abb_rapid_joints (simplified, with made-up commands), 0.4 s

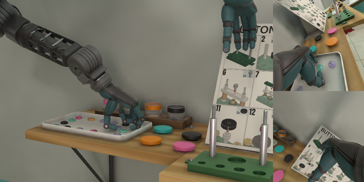R joints 13 131 -52 144 22 -17 94, 330 -415 250, 0 0 -100, 100 0 0, 96, tips 15 -12 123, 21 106 124, 4 106 125, -13 107 122. L joints 52 17 -106 100 19 -45 50, 324 -116 4, 0 -1 -100, -50 87 0, 20, tips 17 -22 106, 17 -71 108, 6 -43 74, -10 -40 66. Torso joints 518. Camera -616 -686 312, 86 48 -17, 49 -87 0
T_ROB_R: MoveAbsJ [13.2,131.5,-51.6,143.7,21.8,-17.2,93.5], v10, fine, tool0;
T_ROB_R: g_MoveTo 96.0;
T_ROB_R: Set_thumb [14.9,-12.0,123.1];
T_ROB_R: Set_index [21.1,105.6,124.2];
T_ROB_R: Set_middle [3.9,106.3,125.3];
T_ROB_R: Set_ring [-12.6,106.7,121.6];
T_ROB_L: MoveAbsJ [52.4,17.0,-106.0,99.7,19.4,-44.9,49.7], v10, fine, tool0;
T_ROB_L: g_MoveTo 20.3;
T_ROB_L: Set_thumb [17.1,-22.0,106.2];
T_ROB_L: Set_index [16.8,-71.2,107.6];
T_ROB_L: Set_middle [6.4,-43.3,73.8];
T_ROB_L: Set_ring [-10.2,-40.0,65.8];
Set_torso [517.9];

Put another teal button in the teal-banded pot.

T_ROB_L: MoveAbsJ [51.8,16.7,-106.1,99.0,18.8,-44.6,49.8], v20, fine, tool0;
T_ROB_L: g_MoveTo 13.0;
T_ROB_L: Set_thumb [17.1,-27.0,106.2];
T_ROB_L: Set_index [16.8,-65.2,107.6];
T_ROB_L: Set_middle [6.4,-43.3,73.9];
T_ROB_L: Set_ring [-10.3,-40.1,65.5];
